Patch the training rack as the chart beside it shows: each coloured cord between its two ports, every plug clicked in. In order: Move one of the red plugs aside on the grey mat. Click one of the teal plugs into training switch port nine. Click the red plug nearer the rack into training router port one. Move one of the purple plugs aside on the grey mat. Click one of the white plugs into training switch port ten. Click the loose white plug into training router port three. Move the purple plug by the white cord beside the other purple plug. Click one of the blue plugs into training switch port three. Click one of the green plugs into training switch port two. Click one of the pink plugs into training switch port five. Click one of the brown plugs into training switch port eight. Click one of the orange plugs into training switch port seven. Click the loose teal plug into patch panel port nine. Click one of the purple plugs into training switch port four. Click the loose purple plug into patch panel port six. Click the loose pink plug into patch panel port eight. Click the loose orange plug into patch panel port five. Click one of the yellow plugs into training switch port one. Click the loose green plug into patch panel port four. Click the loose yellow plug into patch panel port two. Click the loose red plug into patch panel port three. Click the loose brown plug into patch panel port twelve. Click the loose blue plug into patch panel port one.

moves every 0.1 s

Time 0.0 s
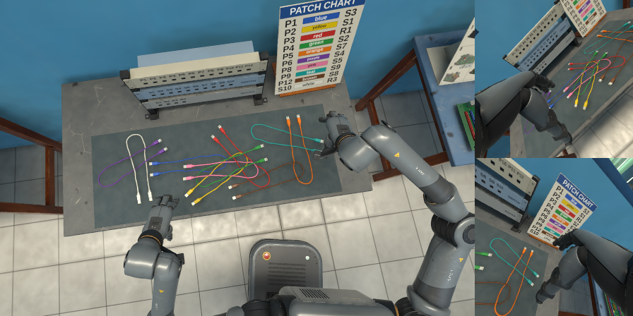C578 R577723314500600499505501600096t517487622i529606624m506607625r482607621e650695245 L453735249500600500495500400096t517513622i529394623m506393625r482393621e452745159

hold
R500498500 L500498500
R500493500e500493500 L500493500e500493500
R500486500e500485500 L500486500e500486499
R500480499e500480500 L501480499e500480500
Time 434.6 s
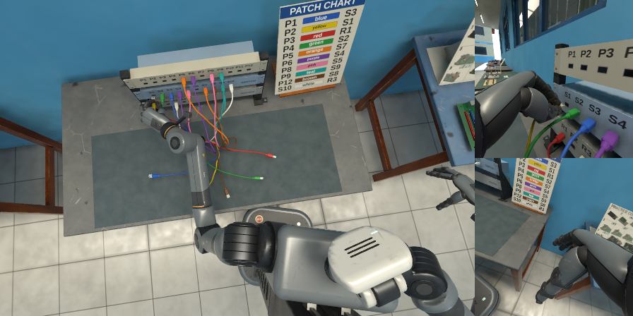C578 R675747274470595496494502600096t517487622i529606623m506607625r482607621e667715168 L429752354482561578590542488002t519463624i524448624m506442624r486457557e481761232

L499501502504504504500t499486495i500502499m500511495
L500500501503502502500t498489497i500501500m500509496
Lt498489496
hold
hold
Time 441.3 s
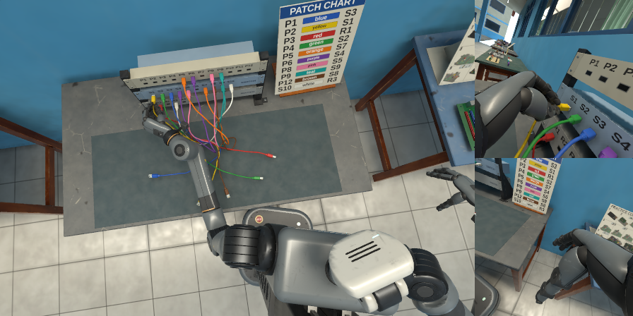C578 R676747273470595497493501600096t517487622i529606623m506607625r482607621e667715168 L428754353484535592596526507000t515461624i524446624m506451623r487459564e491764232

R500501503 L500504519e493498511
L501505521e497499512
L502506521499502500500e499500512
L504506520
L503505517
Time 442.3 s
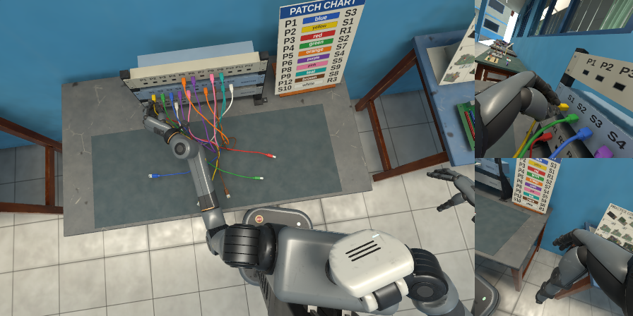C578 R676747273470595497494502600096t517487622i529606623m506607625r482607621e667715168 L428754354484535592596527506000t514461624i524447624m506451623r487459564e490764232

R499501505 L499504509
hold
hold
Lt503492498i500501500m500499501
L499504509t503499499i500496500m500493501r500500501
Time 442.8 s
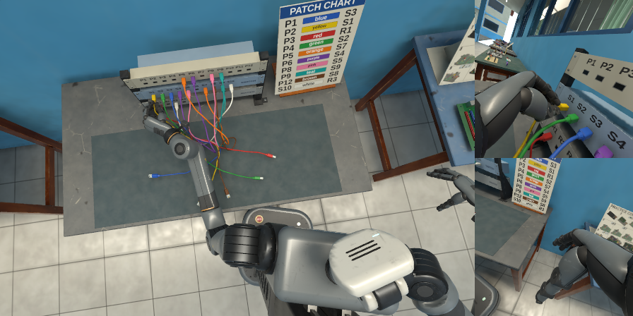C578 R676747273470595497494502600096t517487622i529606623m506607625r482607621e667715168 L428754354485535592596527506000t515461624i524447624m506451623r487459564e490764232

R498500504 L499503507t502507500i501490501m500486502r500500502
L499502505t502510500i501489501m500486502r500500503
L500499497t502510500i501487502m500490501
L501495487499501500500t501505500i501486503
L502487471499507500500t500502500i500495501e482491461
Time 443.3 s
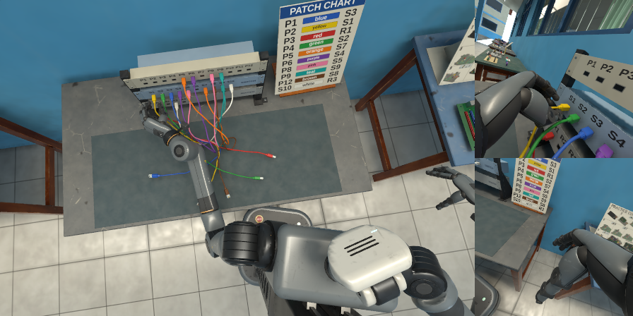C578 R675747274470595496494502600096t517487622i529606623m506607625r482607621e667715168 L429753351487536592596527503021t517472624i525433625m506435625r487459567e490764229

L503479457498515501500i500501500e465477437
L507477450496520501500e458461425
R499499499 L513479451495523501500e460447425
L523486457495524502500e470441432
L532492461496525502500
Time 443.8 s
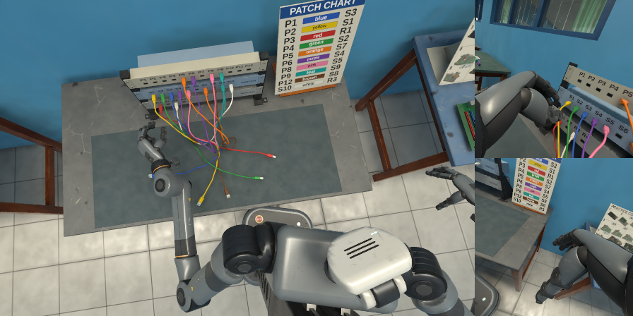C578 R675747274470595496494502600096t517487622i529606623m506607625r482607621e667715168 L437743325521543588590528465021t517472624i525435625m506435625r487459567e472742192

R501501500 L536496463496525502500
L536498465496523502500
R501500499 L529500471497519502500
L521499479498515502500
L517498483499513502500e504485489
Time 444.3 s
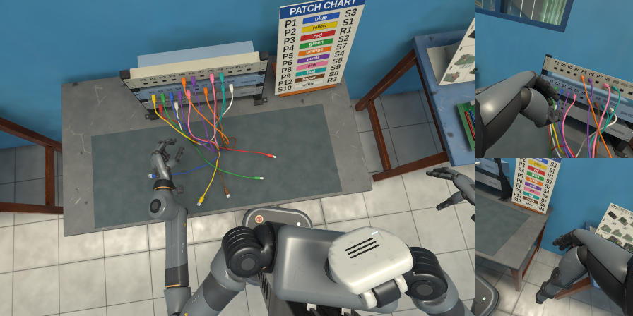C578 R676747274470595496494502600096t517487622i529606623m506607625r482607621e667715168 L454742309547549573571529435021t517472624i525435625m506435625r487459567e470718174

L518500483499512501500e512499491
L527504479498515502500e518505491
L537504476497521503500e520508491
L545506479497524504500e514508496
L549509486497524504500e502503500
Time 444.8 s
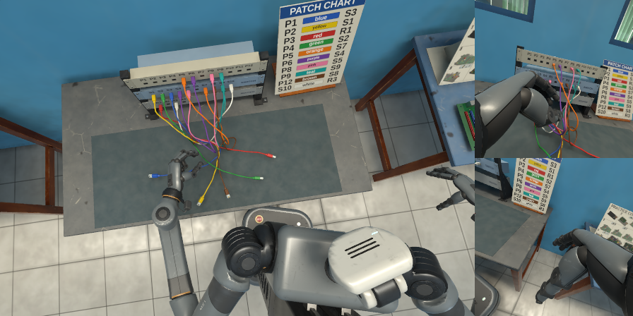C578 R676747274470595496494502600096t517487622i529606623m506607625r482607621e667715168 L474744298566554552544529415021t517472624i525435625m506435625r487459567e478719170

L551510495498524504500
L553512502498525504500
L553512505499524504500
L553511506500524504500e470507527
L553511507500524505500e468509534
